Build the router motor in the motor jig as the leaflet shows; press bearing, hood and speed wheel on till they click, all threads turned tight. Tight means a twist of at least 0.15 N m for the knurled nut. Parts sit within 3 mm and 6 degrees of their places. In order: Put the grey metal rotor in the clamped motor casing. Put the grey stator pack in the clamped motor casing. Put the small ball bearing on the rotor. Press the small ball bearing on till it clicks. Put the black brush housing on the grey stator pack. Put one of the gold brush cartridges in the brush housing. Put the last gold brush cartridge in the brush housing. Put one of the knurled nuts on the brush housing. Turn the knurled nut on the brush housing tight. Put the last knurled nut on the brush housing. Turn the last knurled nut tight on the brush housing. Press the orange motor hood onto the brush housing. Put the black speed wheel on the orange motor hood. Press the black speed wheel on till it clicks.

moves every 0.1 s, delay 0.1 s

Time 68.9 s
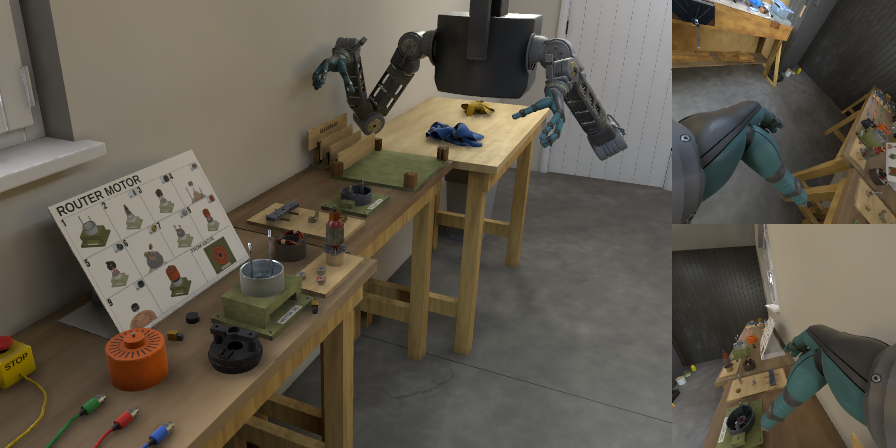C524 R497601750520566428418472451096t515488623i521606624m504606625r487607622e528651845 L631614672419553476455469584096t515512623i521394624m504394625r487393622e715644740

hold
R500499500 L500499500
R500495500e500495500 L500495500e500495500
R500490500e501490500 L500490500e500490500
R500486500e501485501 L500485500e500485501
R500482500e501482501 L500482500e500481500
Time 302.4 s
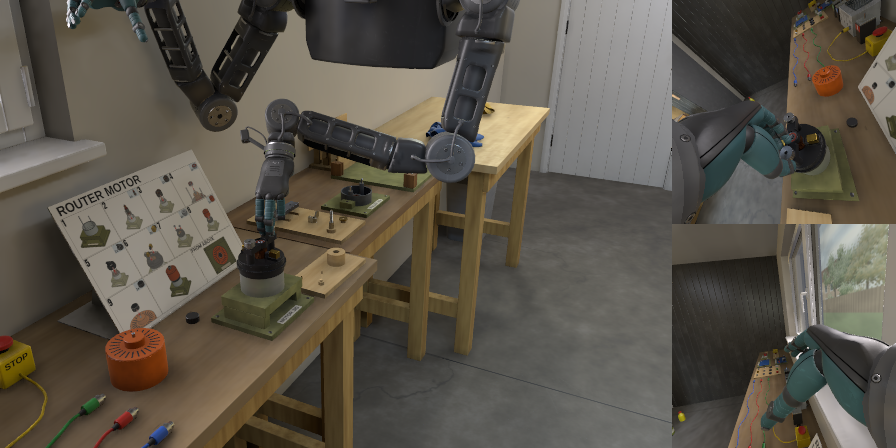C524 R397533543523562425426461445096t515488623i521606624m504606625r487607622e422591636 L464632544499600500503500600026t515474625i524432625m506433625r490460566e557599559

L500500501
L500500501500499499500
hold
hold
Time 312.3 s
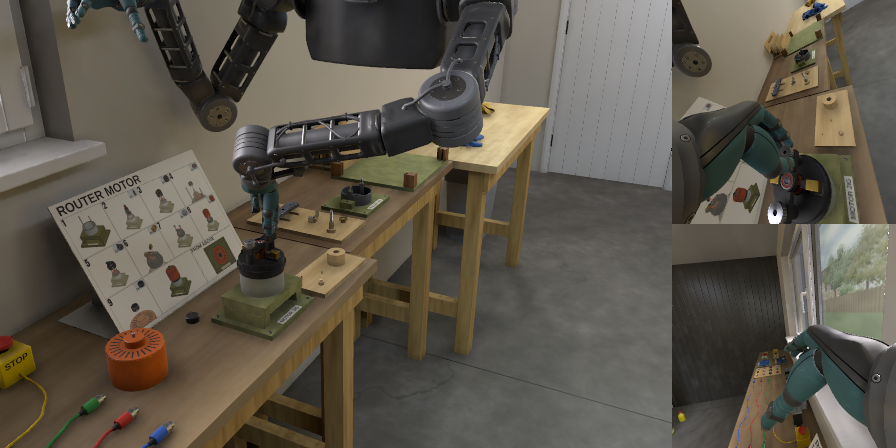C524 R397533543523562425426461445096t515488623i521606624m504606625r487607622e421591636 L464633544500600500495500400013t515469624i524442626m506440625r490458556e547563509

L499500499499558500500
L499499499499552499500
L499499499499540499500e474498521
L499500499499526500500
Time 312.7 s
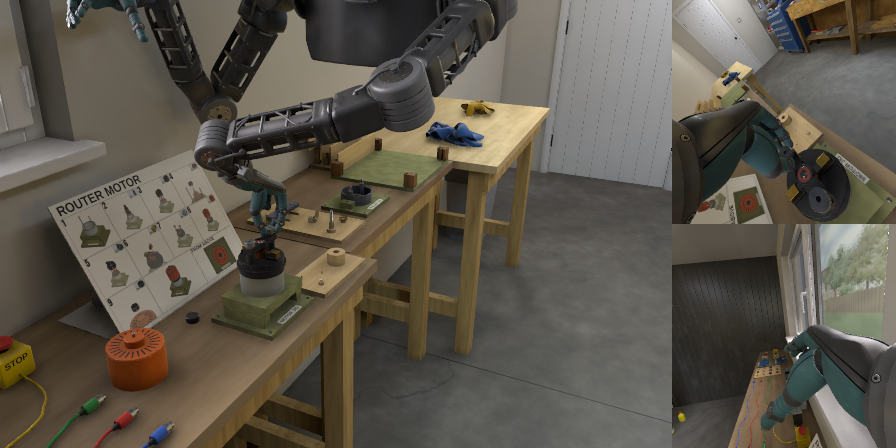C524 R397533543523562425426461445096t515488623i521606624m504606625r487607622e421591636 L464633544500600500426501432013t515469624i524441626m506441625r490458556e527559518

L499500500499512501500
L499499500499504500500t502487497i498509497m500506498r500499499
Lt502485496i498510496m500507497
hold
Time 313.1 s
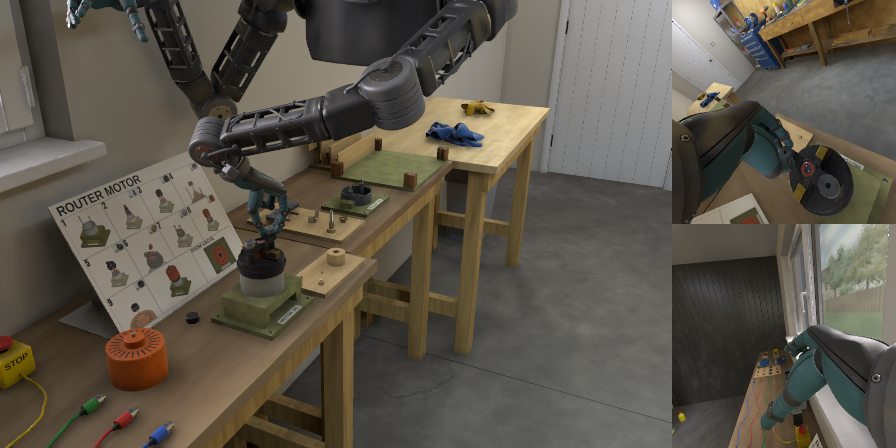C524 R397533543523562425426461445096t515488623i521606624m504606625r487607622e421591636 L464633544501600500416501446014t515469624i524441626m506440625r490457556e524559521

L499500499500499501500t501492498i499506498m500504498
L499499499500497501500t500499500i500501500m500501500
L499499500500492500500t500502500i500498500m500498500r500501501
L499499500500486500500t500504500i499496500m500497500
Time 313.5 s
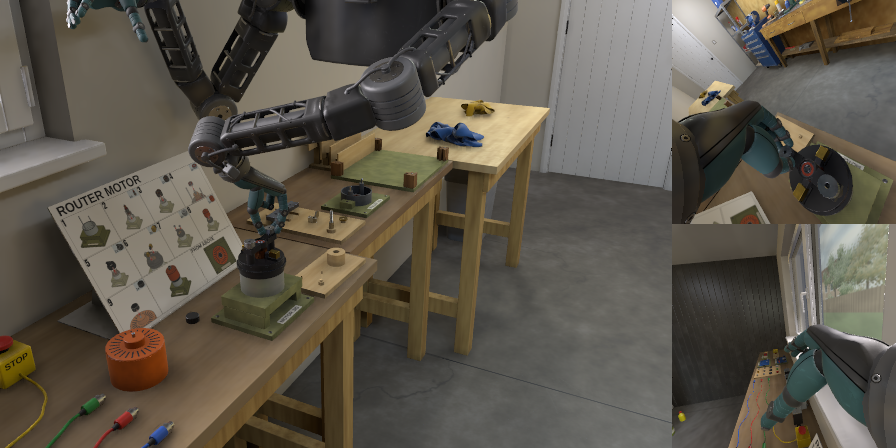C524 R397533543523562425426461445096t515488623i521606624m504606625r487607622e421591636 L464632544500600500417500443016t515470624i525440626m506439626r490457555e524559521

L500499500500475500500t500505499i499496499m500496499
L501500500500459501500t500503500
L501500500500448501500t501500500
L501500500501443500500t500499500i500496500m500498500r500501503e549515480
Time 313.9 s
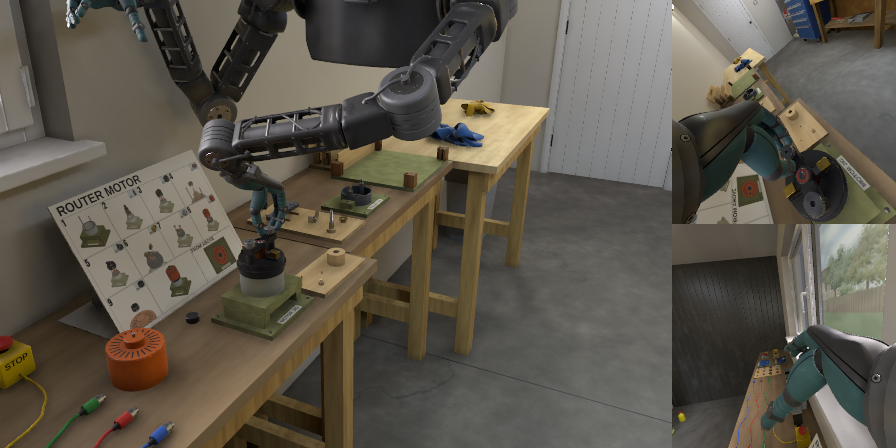C524 R397532542523562425426461445096t515488623i521606624m504606625r487607622e421591636 L464632544500600499451499413024t515474624i524436625m506435625r490458556e531562518

L500500500501442500500t500499500m500498500r500501505
L501500500500442500500i500498500r500501505
L501500501500444501500r500501506
L501500501501447501500r500501505
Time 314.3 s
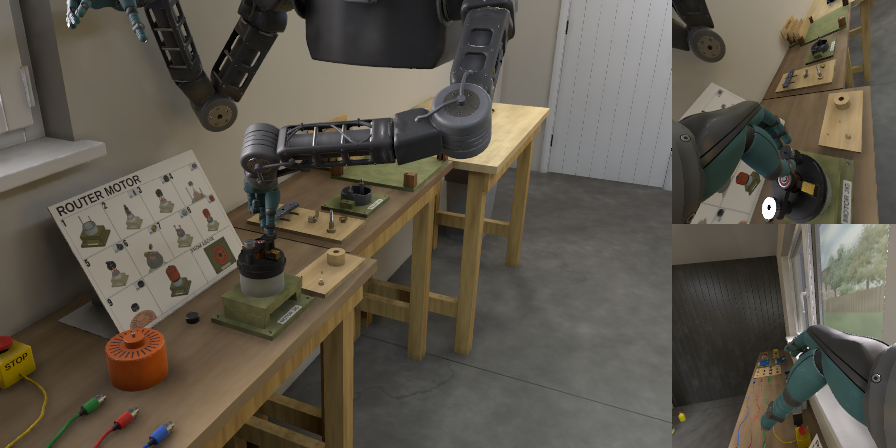C524 R397532543523562425426461445096t515488623i521606624m504606625r487607622e421590636 L464632544501600499533499406025t515473624i524433625m506433625r490459561e552568511

L500500501501449501500e543519508
L500500501501451501500
L500500501500452501500e529523519
L500500500500451500500
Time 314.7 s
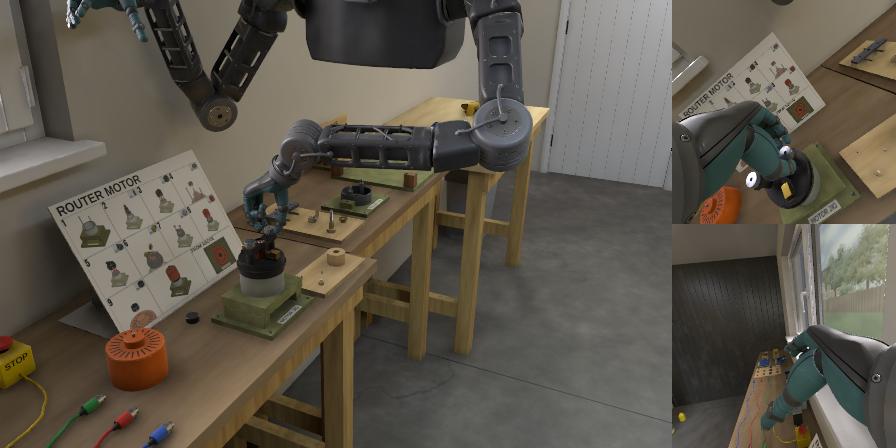C524 R397533543523562425426461445096t515488623i521606624m504606625r487607622e421590636 L464632544500600500588500452025t515473624i524433625m506433625r490460566e570575513

L500500501500448500500
L500500500500446500500
L499500500500444500500
L499500500500442500500
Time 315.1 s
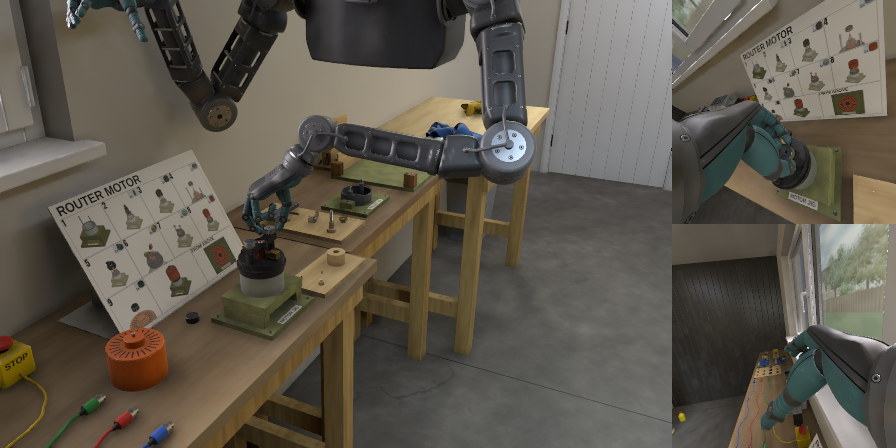C524 R397532542523562425426461445096t515488623i521606624m504606625r487607622e421591636 L464632544500600501597500526025t515473624i524433625m506433625r490460566e577588527

L500500500499442500500e474523549
L500501500499442500500e465515545
L500500500500442499500
L500500502500448499500e459505542
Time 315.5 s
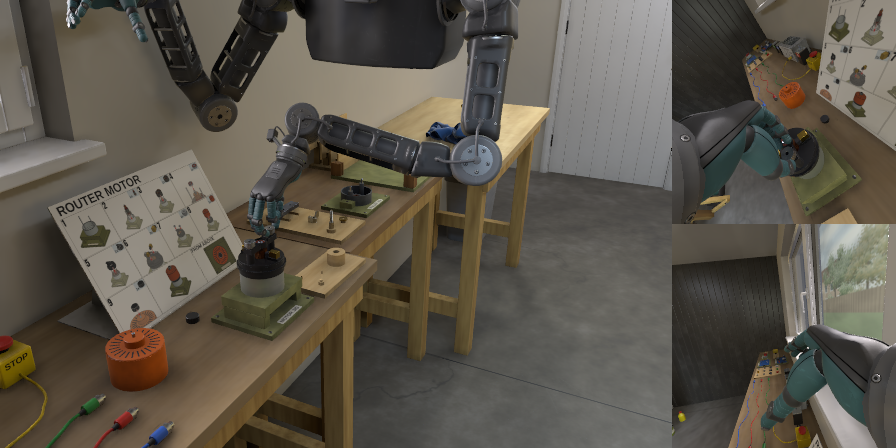C524 R397532542523562425426461445096t515488623i521606624m504606625r487607622e421590636 L464632544499600500544500590026t515474624i524433625m506433625r490460566e567598547

L500501502500460499500e466499522
L501501501499475499500e477496505
L500500500
L500500501500498499500
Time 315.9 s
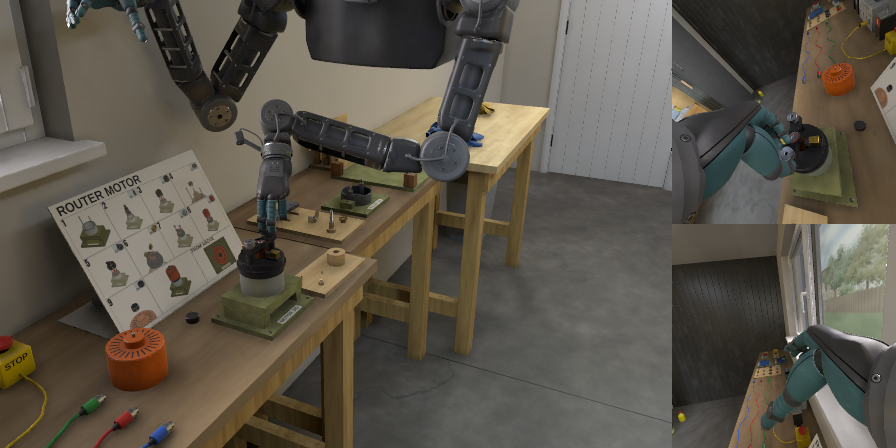C524 R397532542523562425426461445096t515488623i521606624m504606625r487607622e421591636 L464632544499600499495501600026t515473624i524433625m506433625r490460566e554599558

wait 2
L500500500
Lt500497500i500504500m500504500
L500501500e499499496
L500502500i500504500m500504500e499499494
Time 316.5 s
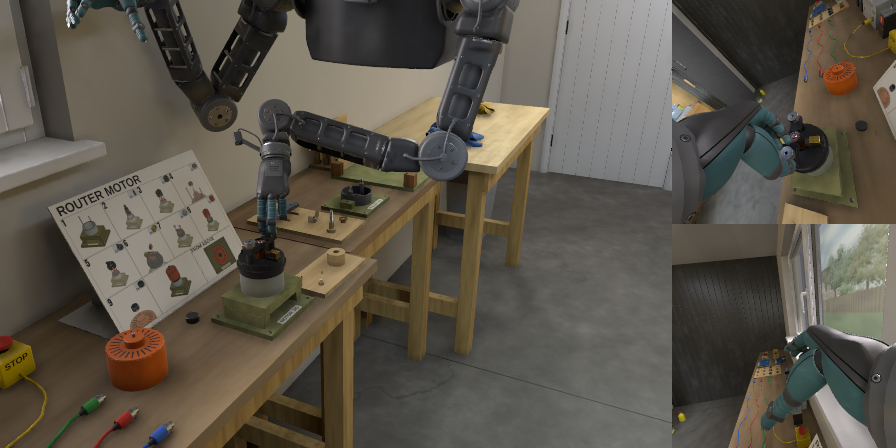C524 R397533543523562425426461445096t515488623i521606624m504606625r487607622e421591636 L464632544500600500495500600022t515472624i524435625m506435625r490460566e553598558

Lt500497500i500504500m500504500e500499495
Lt500502500i500504500m500504500
L500501500500501500500i500504500m500504500
L500501500500504500500i500505500m500502500
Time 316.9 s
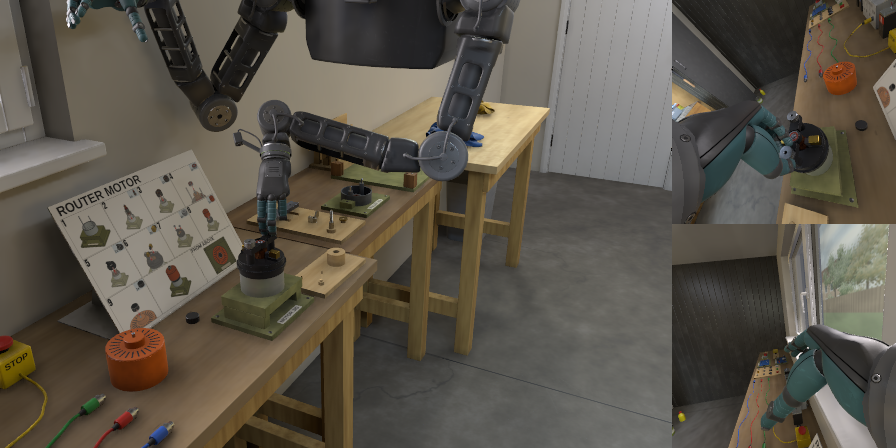C524 R397532542523562425426461445096t515488623i521606624m504606625r487607622e421590636 L464633544500600500495500600018t515472624i524439625m506439625r490460566e553598556

L500500501500510500500t501494499i499502499m500502499
L500500501500519500500t501487497i498504498m500504498r500500497
L500500501500535500500t501485496i498505497m500505497
L500500500500549500500t500490498i499506498r500500497e535492457
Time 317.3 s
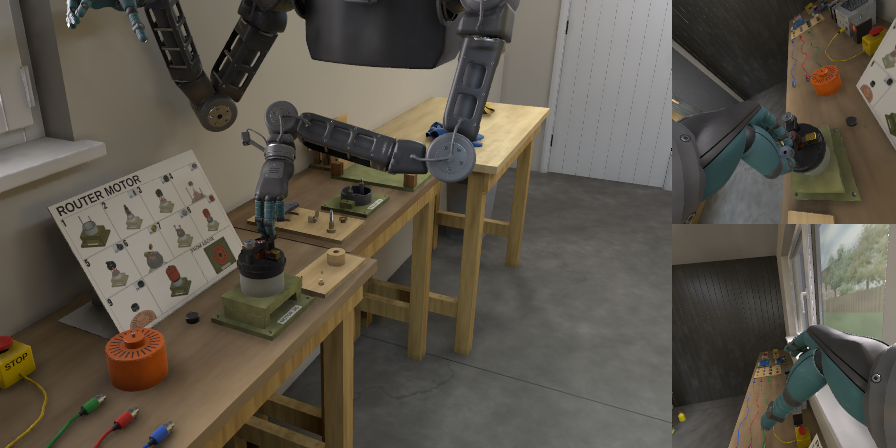C524 R397532543523562425426461445096t515488623i521606624m504606625r487607622e421591636 L464633544500600500517500599014t516469624i523440625m506441625r490460564e556598553

L500500500500556500500m500505498r500500497
L500499500500558500500t500489497i499507498m500506498
L500500501501558500500t500487497i499508498r500500497e527472449
L500500501501557500500t500486496i499509497m500507497r500499497
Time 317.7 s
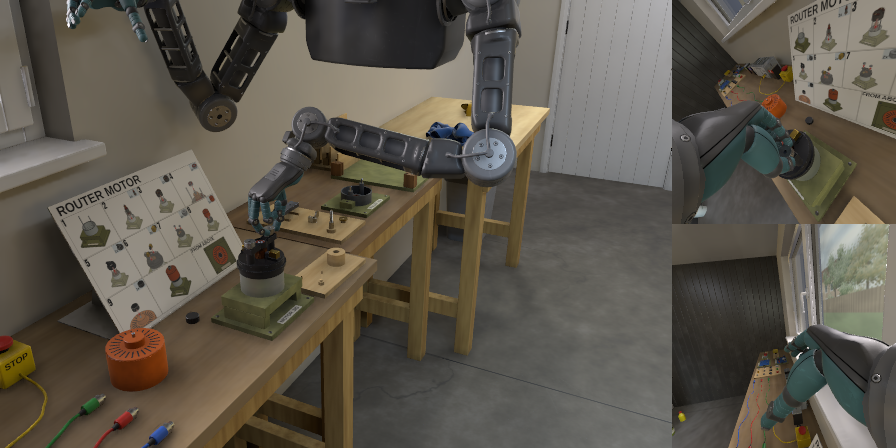C524 R397532542523562425426461445096t515488623i521606624m504606625r487607622e421591636 L464633544500600499583500555014t516469624i524440625m506441625r490460561e571593534

L501500501501555500500
L501500501501552500500r500499498
L501500501501548500500i498508497m500508496r500499498
L500500501501545500500
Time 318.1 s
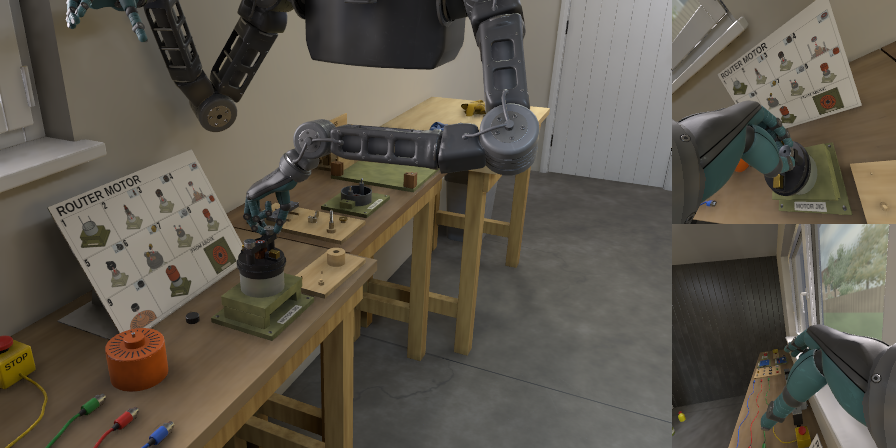C524 R397532542523562425426461445096t515488623i521606624m504606625r487607622e421591636 L464633544500600499598500480013t515468624i525441625m506440625r490459557e575578515

L500500501501543500500
L500500500501544499500r500499499
L501500500500545499500
L501500500500547500500t500487496i498507498m499508497
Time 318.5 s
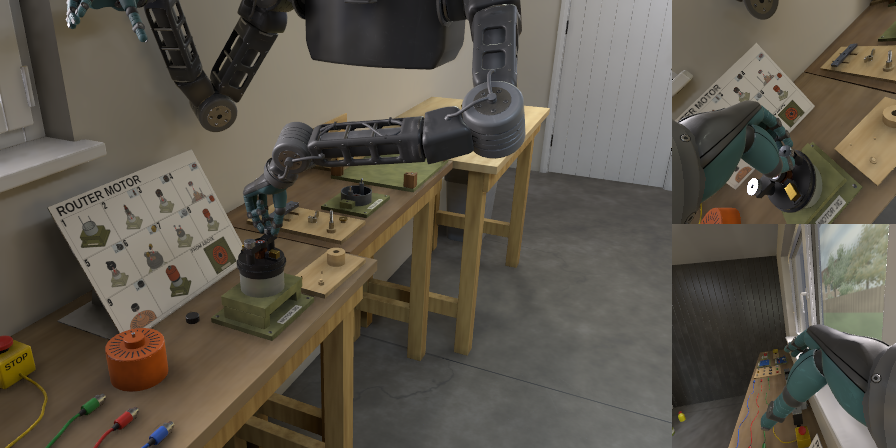C524 R397532542523562425426461445096t515488623i521606624m504606625r487607622e421591636 L464633544500600500567500425013t515468624i524440625m506440625r490457556e565567507

L500500500500552500500
L500500500500556500500
L500500500500558500500i499508497
L500500500500558500500e446485520
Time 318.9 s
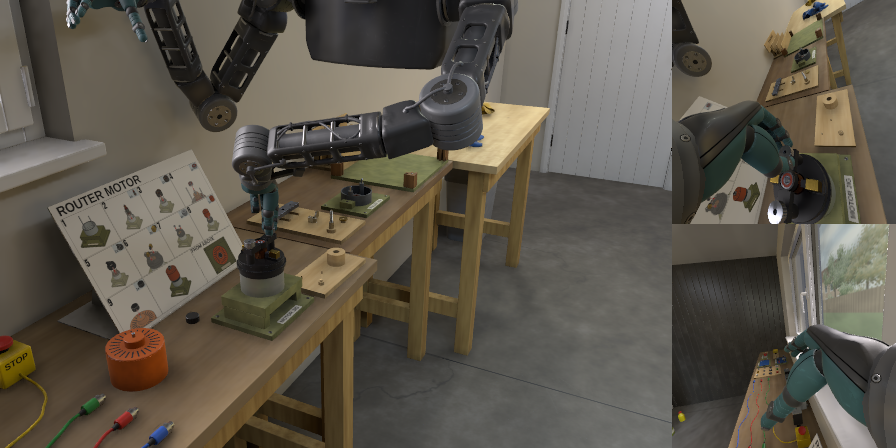C524 R397532542523562425426461445096t515488623i521606624m504606625r487607622e421591636 L464633544499600500496500400013t515468624i524440625m505441625r490457556e548564509

L500500500499558499500
L500500500499552499500
L499500500500541500500t499488496i498506498m500506497
L500500499500526500500t499486496
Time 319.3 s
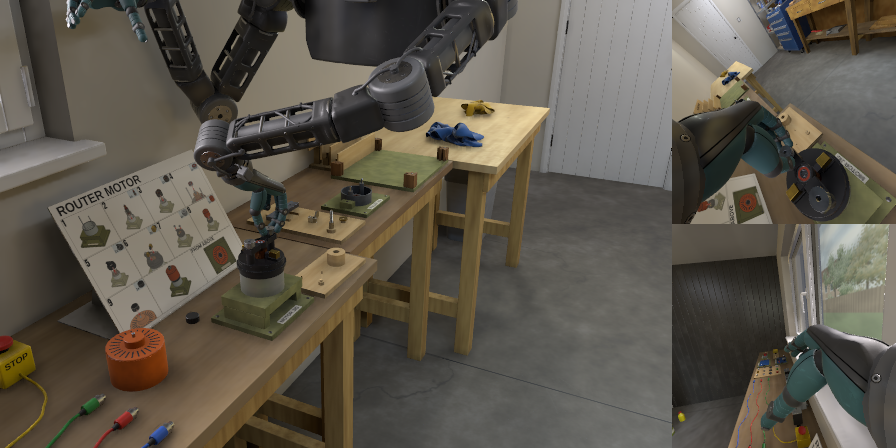C524 R397533542523562425426461445096t515488623i521606624m504606625r487607622e422590637 L464633544500600500426500433013t516469624i524441625m505441625r490457556e527559518

L500500500499512500500i498507498m500507497
Lt499491497i499505498m501505498
hold
Lm500505498
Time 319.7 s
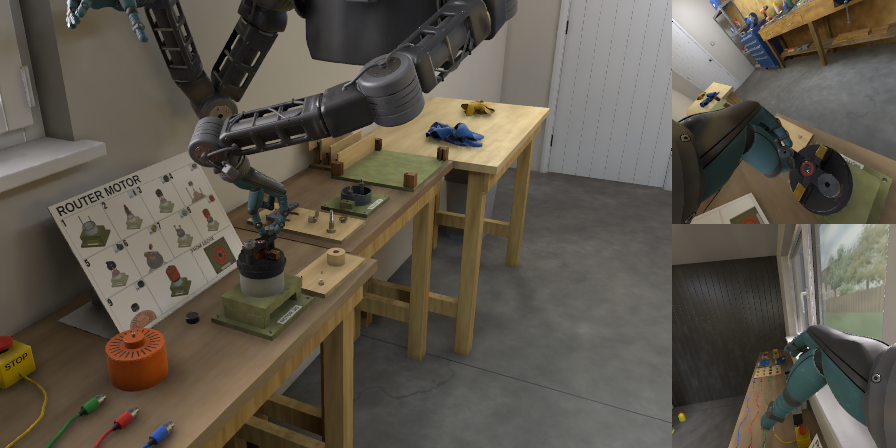C524 R397533542523562425426461445096t515488623i521606624m504606625r487607622e422590636 L464633544500600500416500446014t515469624i524440625m506441625r490457556e523557521

L500500499500499500500t499495499i500503499m500503499
L499499500500497500500t500499500i500501500m499500500
L499499500500493500500t500502500i500498500m500498500
L500499500500487500500t500504500i499496500m500496500
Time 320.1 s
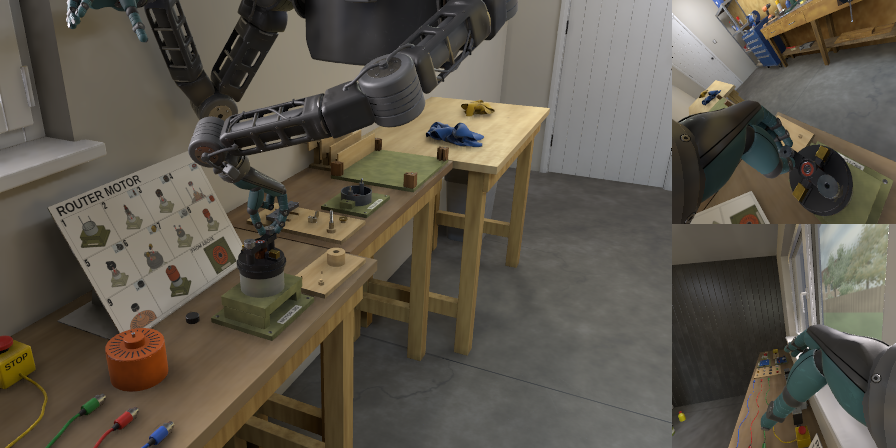C524 R397533543523562425426461445096t515488623i521606624m504606625r487607622e422590637 L464633544500600500418500443015t515470624i524439625m506439625r490457556e523557521

L500499500500475500500t500504500i499496500m500496500
L500499500500459501500t500502500
L501499500500447501500i500497500m500497500r500501503
L501500500501443500500r500501505e550515478
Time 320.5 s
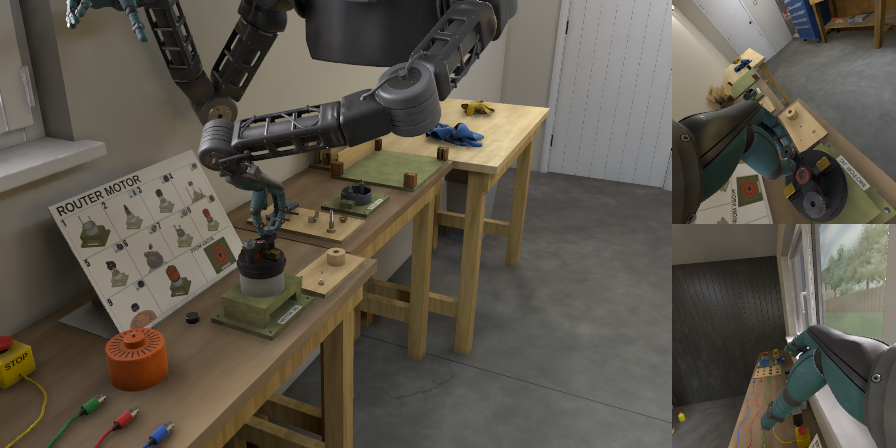C524 R397532542523562425426461445096t515488623i521606624m504606625r487607622e422590637 L464632544500600499451499413023t515473624i523435625m506435625r490457556e530560517

L501500500501443500500r500501505
L500500500500442500500m500499500r500501506
L501500500500443501500i500499500r500501505
L500500501501445501500r500501504e550516499
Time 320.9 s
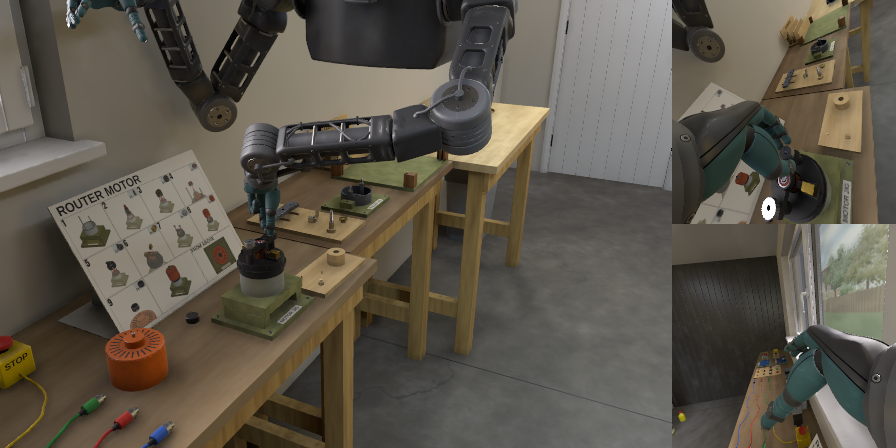C524 R397532542523562425426461445096t515488623i521606624m504606625r487607622e421591636 L464632544501600499533499406025t515473624i523433625m506433625r490459563e552566509

L500500501501448501500e546528514
L500500501500450501500
L500500501500451501500r500500501e530526523
L500499500500450501500
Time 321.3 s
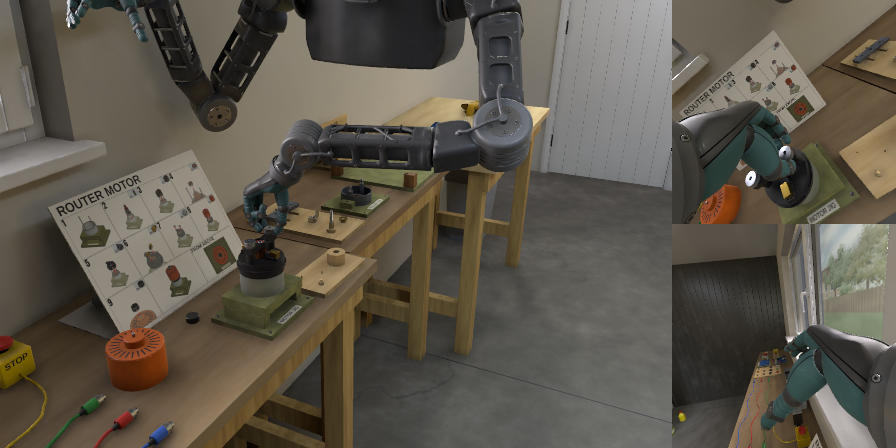C524 R397532543523562425426461445096t515488623i521606624m504606625r487607622e421591636 L464632544501600500589499454026t515473624i523433625m506433625r490460565e570575513

L500500501500449501500
L500500500500446500500
L499500500500444500500
L499500500499442500500
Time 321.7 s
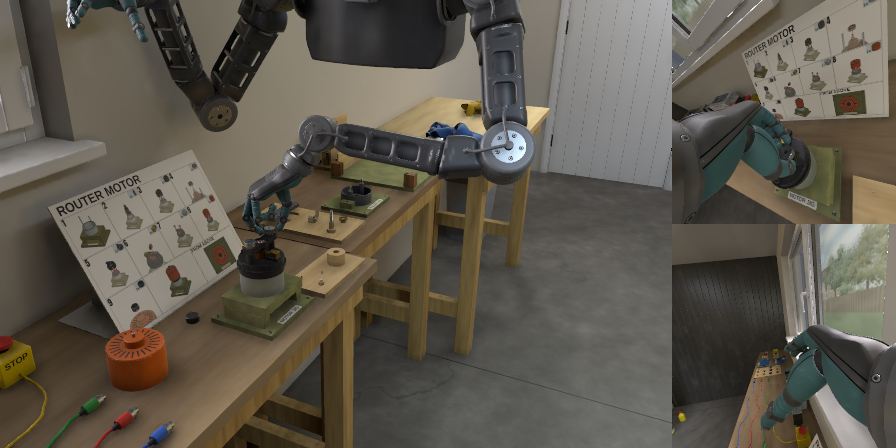C524 R397533542523562425426461445096t515488623i521606624m504606625r487607622e422590636 L464632544500600501596500528026t515473624i523433625m506433625r490460566e577588528

L500500500499442500500e472522548
L500500500500442500500e463515543
L500500499499442499500
L500500502500449499500e459504541
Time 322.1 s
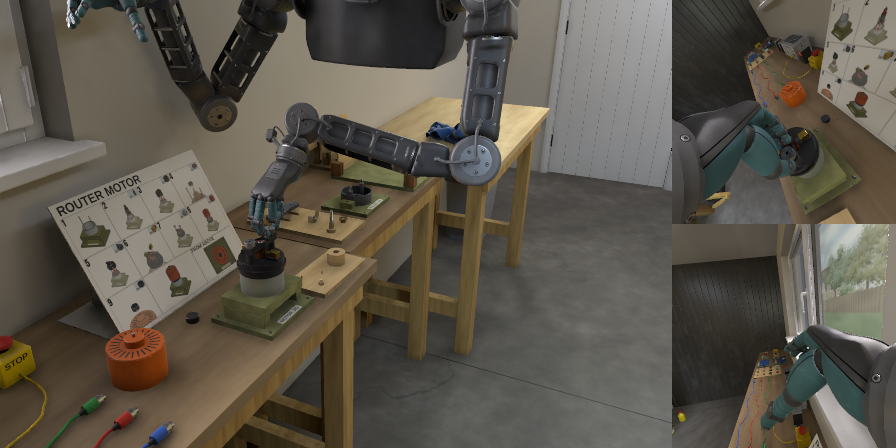C524 R397533542523562425426461445096t515488623i521606624m504606625r487607622e421591636 L464632543499600501543500591026t515473624i523433625m506433625r490460566e567598548

L500500502500462499500e467497521
L500500500499477499500e478495504
L500500500499490499500
hold
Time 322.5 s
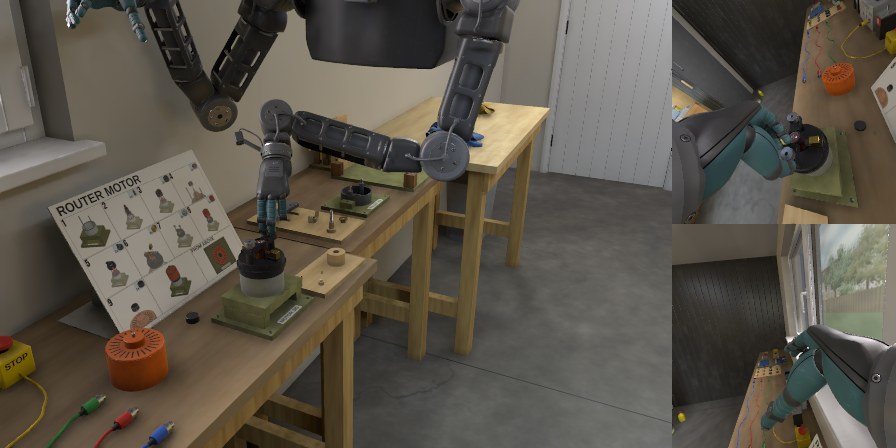C524 R397532542523562425426461445096t515488623i521606624m504606625r487607622e422590636 L464632544499600500495500600026t515474624i523433625m506433625r490460566e554598558

hold
Lm500501500
L500502501t500496500i500504500m500505500e500499496
L500503501e499499494
Li500504500m500505500e500499495
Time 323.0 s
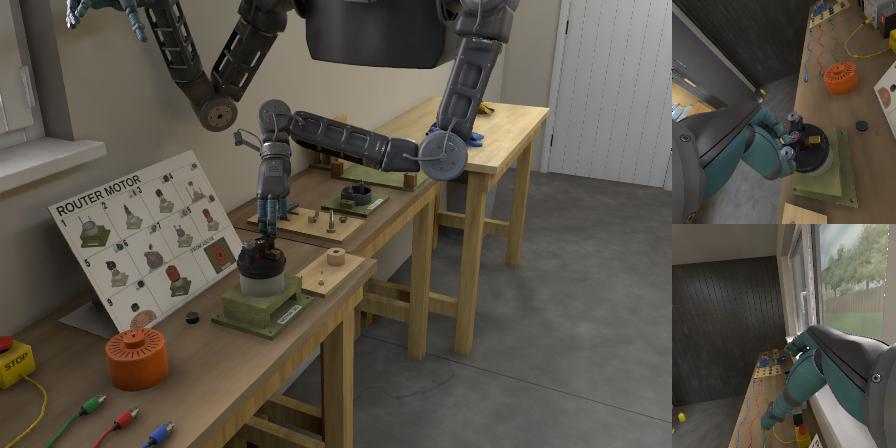C524 R397532543523562425426461445096t515488623i521606624m504606625r487607622e422590636 L464633544500600500495500600024t515473624i523433625m506434625r490460566e553598558

Lt500502500i500504500m500505500
L500500500500502500500i500504500m501505500
L500500500500505500500i500504500m501500500
L500500501500510500500i500505500
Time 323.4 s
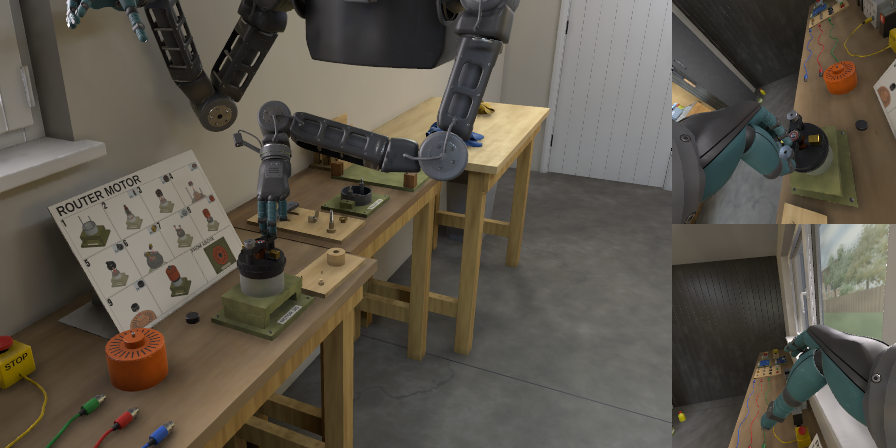C524 R397532542523562425426461445096t515488623i521606624m504606625r487607622e422590636 L464633544500600500496500600018t515472624i524439625m506440626r490460566e553598556

L499500501500518500500t500496500i500501500m500503499
L500500501500534500500t501491498i499504498m499507498r500500498
L500500501500549500500t501485496i499507497m499509496r500500497e536492458
L500500501500557500500t501490497i499506498m499507497
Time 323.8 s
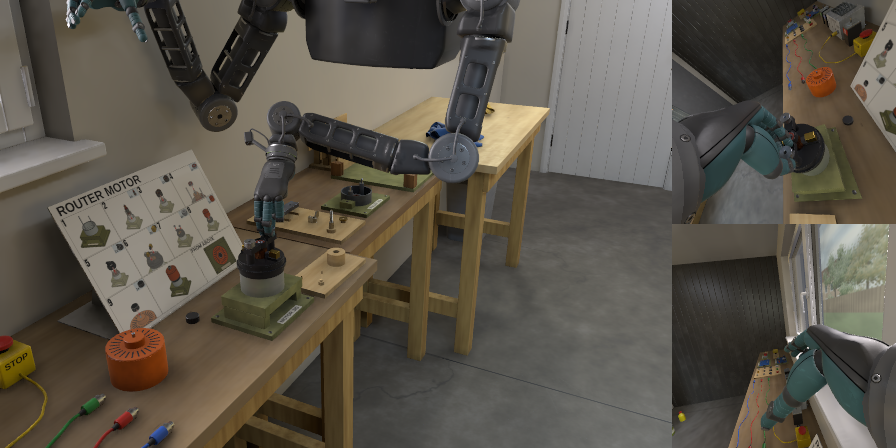C524 R397532542523562425426461445096t515488623i521606624m504606625r487607622e422590636 L464633544500600499525501597016t515471624i524440626m506440626r490460566e559598550

L500500501501558500500i499506498r500500497
L500500502501558500500t500489497i498507498m500507497r500500497e526473449
L500500502500557500500t499488497
L501500502501555500500t499487496i498508497m500508496r500500497
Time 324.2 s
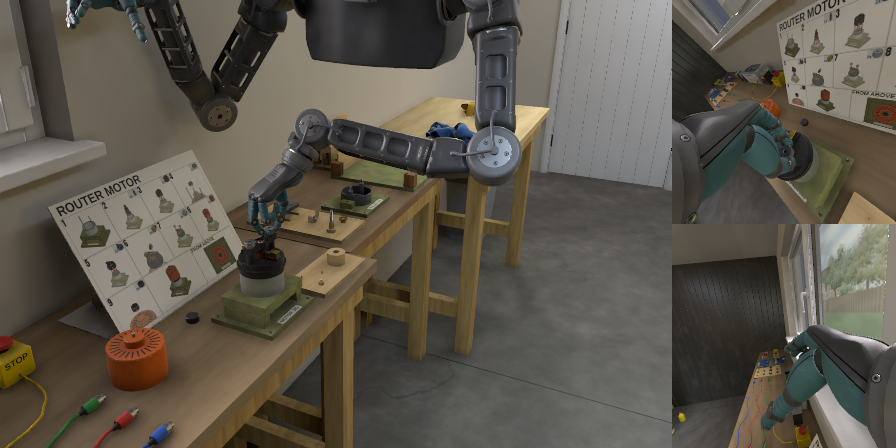C524 R397533542523562425426461445096t515488623i521606624m504606625r487607622e421591636 L464633544500600499589500546013t516469623i524440625m506441625r490459562e573589529

L501500502501553500500
L501500501501550500500i499508497m500509496r500499497
L501500501501547499500
L500500501501545499500
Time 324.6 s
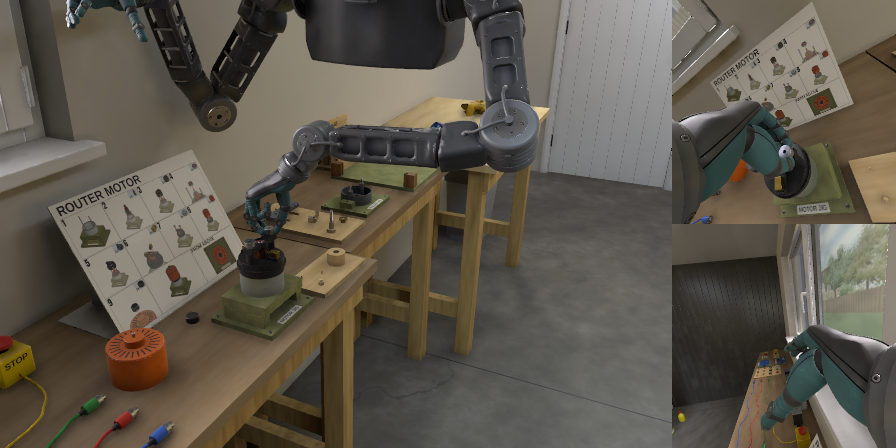C524 R397532542523562425426461445096t515488623i521606624m504606625r487607622e421591636 L464633544500600499596500471013t515468623i523440625m506441625r490459559e573574511

L500500501501545499500r500499498
L501500501500545499500
L501500501500548500500
L501500501500553500500
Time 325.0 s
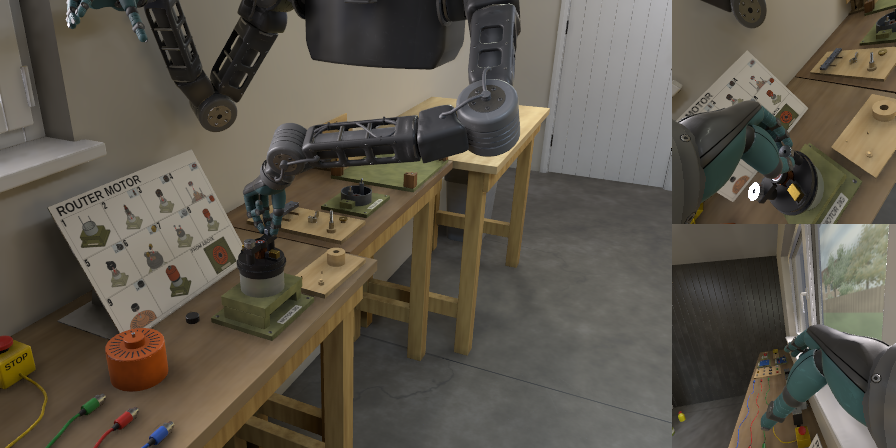C524 R397532542523562425426461445096t515488623i521606624m504606625r487607622e421591636 L464633544500600499558499418013t515469623i524440625m506441625r490458556e561566506

L500500500500557499500
L500500500500558499500
L500500500500558500500
L500499500500558500500
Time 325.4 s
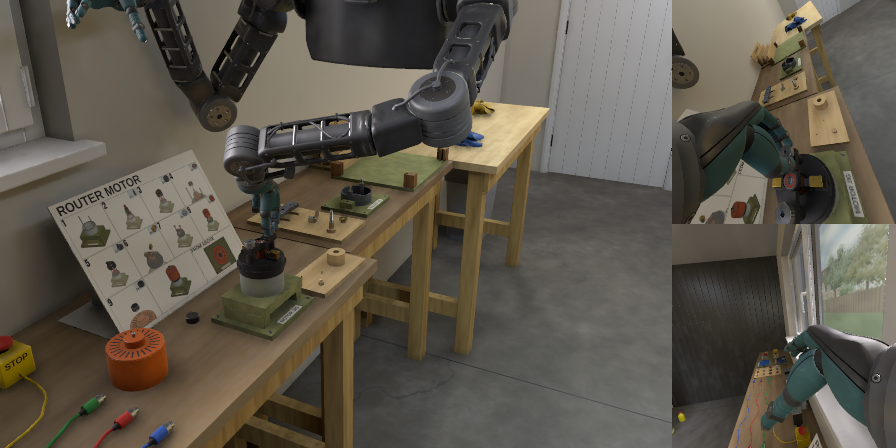C524 R397532542523562425426461445096t515488623i521606624m504606625r487607622e421591636 L464633544500600500481500402013t515469624i524441625m506442625r490458556e541563512

L500499499499550500500t499488497i499506498m500507497r500499500
L500499499499538500500t499487496i499507498m500508497
L500499499499523500500
L499500499499510500500t498491498i499504499m500505498
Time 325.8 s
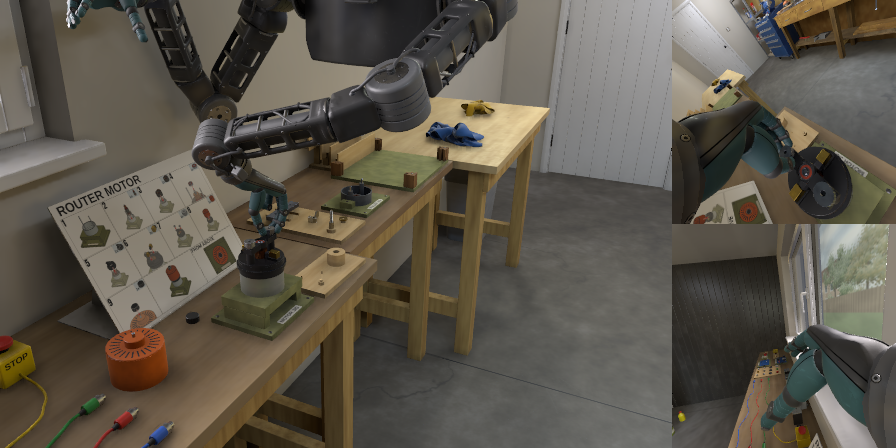C524 R397533543523562425426461445096t515488623i521606624m504606625r487607622e421591636 L464633544500600500421500439013t515470624i524441625m506442625r490457556e525559520

Lm500506497
L499499500500500500500t499491497i499505498
Lt499490497m500507497
L500500500500498500500t500495499i499503499m500504499
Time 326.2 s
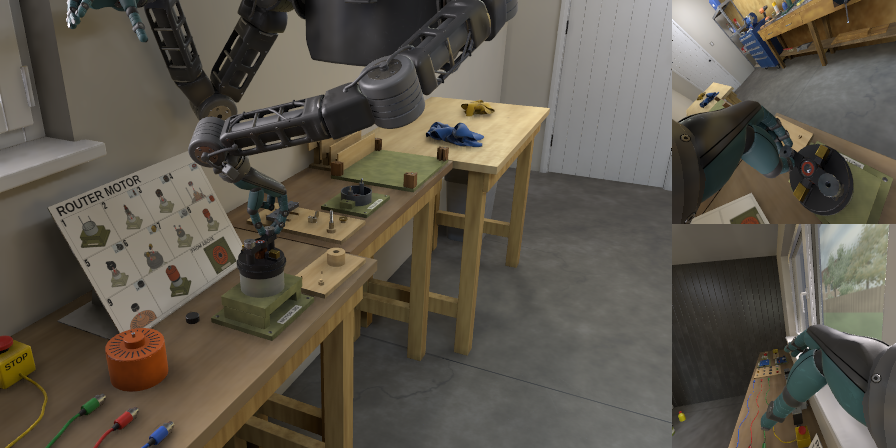C524 R397533543523562425426461445096t515488623i521606624m504606625r487607622e421591636 L464633544500600500416500446014t515469624i524440625m506441625r490457556e523558521

L500499500500496500500t500501500i500499500m500499500
L500499500500491500500t500502500i500497500m500498500
L500499500500485500500t500504500i500496500m500496500
L500499500500472500500t500504500i500496500m500496500
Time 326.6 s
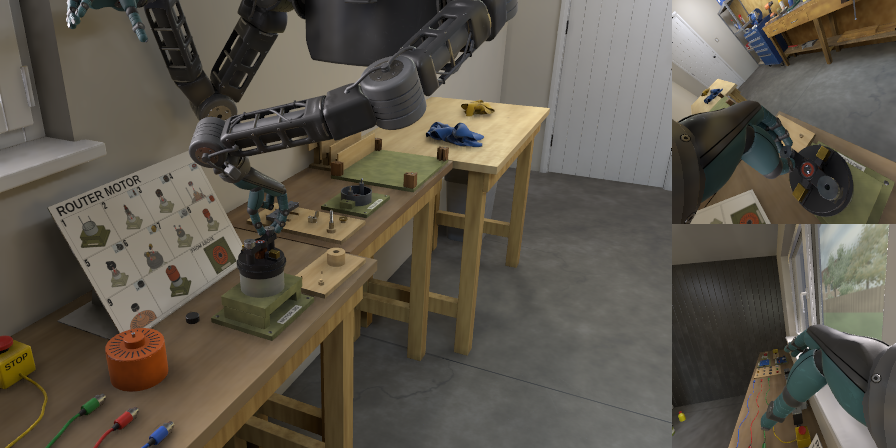C524 R397532543523562425426461445096t515488623i521606624m504606625r487607622e421591636 L464633544500600500420500441017t515471624i524438625m506439626r490457556e524559521

L500499499500456500500i500496500m500494500r500501501
L501500500500446500500t501500500i500497500r500502505
L501500500500443501500t500499500r500501505
L501500500500443501500r500501505
